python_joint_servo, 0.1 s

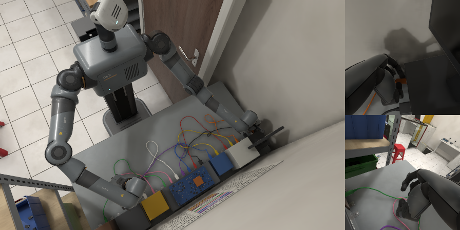R joints 73 52 -87 69 -94 104 12, 527 -282 127, 16 -20 -97, -91 -41 -6, 10, tips 17 28 107, 26 65 109, 6 44 75, -13 40 66. L joints 41 23 20 37 -16 -67 97, 648 561 38, 35 -16 -92, 21 -95 25, 0, tips 9 -38 105, 25 -56 109, 6 -45 63, -14 -43 57. Torso joints 766. Base. Camera 674 -151 1342, -26 25 -93, 53 84 7
right.servo_j([1.268, 0.912, -1.520, 1.213, -1.635, 1.817, 0.211])
right.gripper.move(0.010)
right.move_thumb(0.017, 0.028, 0.107)
right.move_index(0.026, 0.065, 0.109)
right.move_middle(0.006, 0.044, 0.075)
right.move_ring(-0.013, 0.040, 0.066)
left.servo_j([0.710, 0.396, 0.350, 0.647, -0.278, -1.161, 1.693])
left.gripper.move(0.000)
left.move_thumb(0.009, -0.038, 0.105)
left.move_index(0.025, -0.056, 0.109)
left.move_middle(0.006, -0.045, 0.063)
left.move_ring(-0.014, -0.043, 0.057)
torso.move(0.766)
base.move(0.000, 0.000, 0.000)

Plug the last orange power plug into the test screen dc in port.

right.servo_j([1.267, 0.905, -1.521, 1.197, -1.636, 1.816, 0.200])
right.move_thumb(0.017, 0.028, 0.108)
right.move_index(0.025, 0.065, 0.108)
right.move_ring(-0.013, 0.041, 0.066)
left.servo_j([0.729, 0.391, 0.336, 0.624, -0.292, -1.154, 1.736])
left.move_thumb(0.022, -0.060, 0.090)
left.move_index(0.023, -0.031, 0.087)
left.move_middle(0.006, -0.046, 0.062)
